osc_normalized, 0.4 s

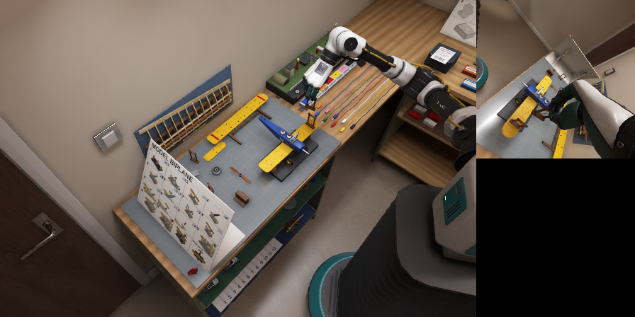R 449 -458 1142, 15 -4 -99, 41 91 3, 1, tips 15 38 124, 23 54 125, 6 54 126, -10 43 56, -22 42 51. Base. Camera 470 489 2071, 16 -54 -82, -97 -23 -4

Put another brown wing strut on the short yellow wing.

[0.052, 0.139, -0.407, 0.026, -0.020, -0.152, 1.00, 0.000, 0.000, 0.000, 0.000, 0.000, 0.000, 0.000, 0.000, 0.000, 0.000, 0.000, 0.000, 0.000, 0.000, 0.000, 0.000, 0.000, 0.000]
